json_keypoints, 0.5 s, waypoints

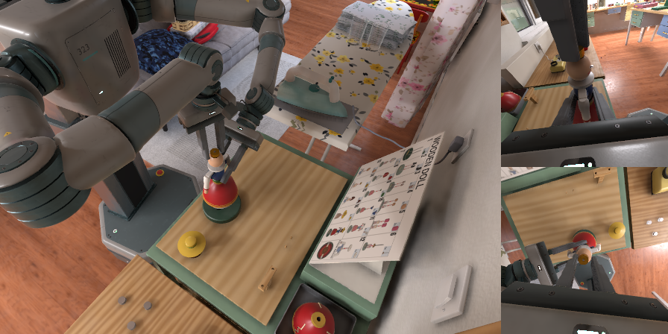R 513 -100 1068, 0 1 -100, -53 -85 0, 34. L 516 -99 955, -15 -86 -49, -99 17 0, 38. Base. Camera 802 -530 1664, -24 56 -80, 92 40 1
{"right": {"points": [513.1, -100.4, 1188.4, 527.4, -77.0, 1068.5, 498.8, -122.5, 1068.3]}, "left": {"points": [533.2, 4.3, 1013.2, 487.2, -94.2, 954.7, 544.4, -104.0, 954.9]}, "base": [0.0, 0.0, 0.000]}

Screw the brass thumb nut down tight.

{"right": {"points": [514.0, -100.0, 1188.3, 496.4, -79.3, 1068.4, 530.8, -120.4, 1068.2]}, "left": {"points": [532.6, 3.9, 1009.4, 490.7, -94.5, 949.8, 538.9, -102.8, 949.8]}, "base": [0.0, 0.1, 0.000]}
